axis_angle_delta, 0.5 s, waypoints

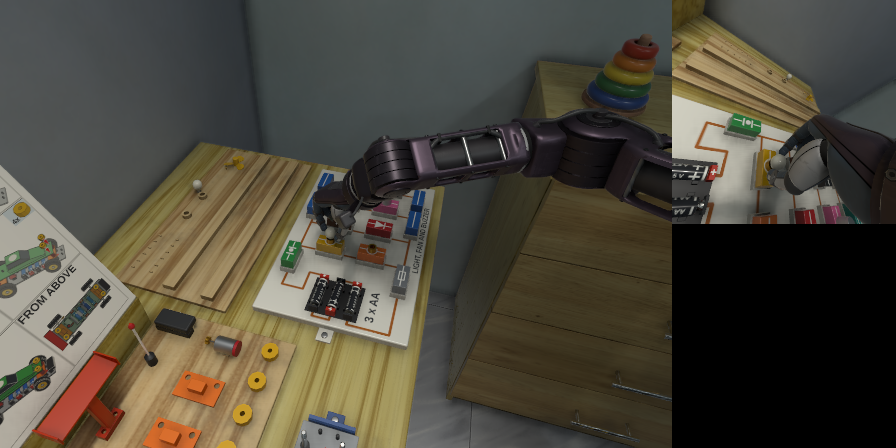R 508 -562 69, 0 0 -100, 52 -85 0, 12, tips 13 23 104, 13 57 105, 6 38 59, -9 34 52, -18 33 47. Base. Camera 626 -81 568, -18 -69 -70, -97 24 2

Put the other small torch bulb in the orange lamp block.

position: 0.0 0.0 1.1; rotation: 0.93 -0.36 0.00 0.4; gripper: 1.4; thumb: -0.1 -0.2 0.1; index: 0.0 0.1 0.0; middle: 0.0 0.0 0.1; ring: 0.0 0.0 0.3; little: 0.1 0.0 0.3
base: 0.0 0.0 0.0
